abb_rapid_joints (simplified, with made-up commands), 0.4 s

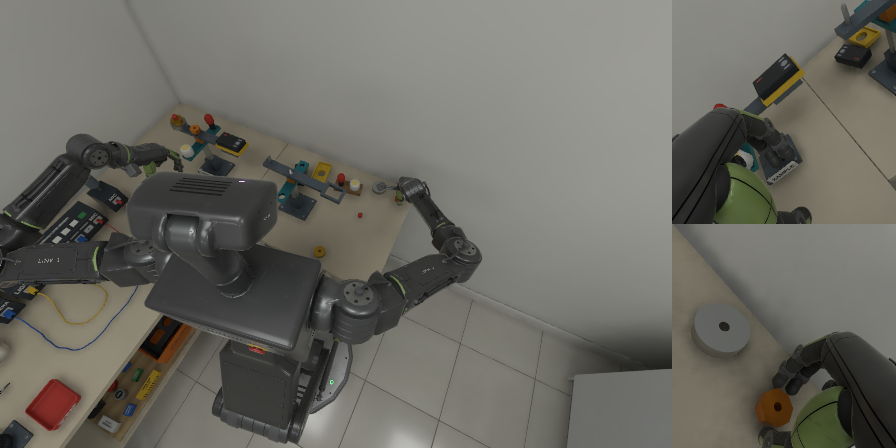R joints 64 46 -85 76 52 -41 39, 602 -280 24, 0 0 -100, 100 10 0, 37, tips 15 21 124, 23 72 125, 6 73 125, -10 40 66, -22 39 60. L joints 83 114 -68 130 101 -62 2, 309 408 296, 1 -1 -100, -97 26 -1, 45, tips 15 -16 124, 24 -77 125, 6 -77 125, -10 -40 66, -22 -39 59. Torso joints 457. Base. Camera -96 -225 1017, 46 14 -88, 27 -96 -1
T_ROB_R: MoveAbsJ [64.2,46.0,-85.3,75.7,52.4,-40.6,39.1], v10, fine, tool0;
T_ROB_R: g_MoveTo 37.0;
T_ROB_R: Set_thumb [15.4,20.5,124.2];
T_ROB_R: Set_index [23.3,71.9,125.4];
T_ROB_R: Set_middle [6.0,73.1,124.9];
T_ROB_R: Set_ring [-9.7,40.3,66.1];
T_ROB_R: Set_little [-21.5,39.0,59.6];
T_ROB_L: MoveAbsJ [83.0,114.4,-68.2,129.6,101.3,-62.4,2.1], v10, fine, tool0;
T_ROB_L: g_MoveTo 45.3;
T_ROB_L: Set_thumb [15.4,-16.4,124.0];
T_ROB_L: Set_index [23.7,-76.7,125.1];
T_ROB_L: Set_middle [6.5,-76.6,125.1];
T_ROB_L: Set_ring [-10.3,-40.3,66.3];
T_ROB_L: Set_little [-21.6,-39.2,59.2];
Set_torso [456.9];
Set_base [0.0,0.0,0.0];

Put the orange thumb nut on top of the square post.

T_ROB_R: MoveAbsJ [63.9,45.7,-85.2,75.3,52.2,-40.3,39.2], v10, fine, tool0;
T_ROB_R: g_MoveTo 26.7;
T_ROB_R: Set_thumb [15.4,23.8,124.3];
T_ROB_R: Set_index [23.9,66.8,125.5];
T_ROB_R: Set_middle [6.0,66.7,124.9];
T_ROB_R: Set_ring [-9.7,40.3,66.4];
T_ROB_R: Set_little [-20.5,39.0,59.7];
T_ROB_L: MoveAbsJ [83.0,114.4,-68.2,129.7,101.3,-62.4,2.1], v10, fine, tool0;
T_ROB_L: g_MoveTo 45.5;
T_ROB_L: Set_thumb [15.3,-16.5,124.0];
T_ROB_L: Set_index [23.4,-77.3,125.3];
T_ROB_L: Set_middle [6.4,-77.2,125.1];
T_ROB_L: Set_ring [-10.3,-40.3,66.4];
T_ROB_L: Set_little [-21.4,-39.2,59.3];
Set_base [-0.2,0.0,0.0];
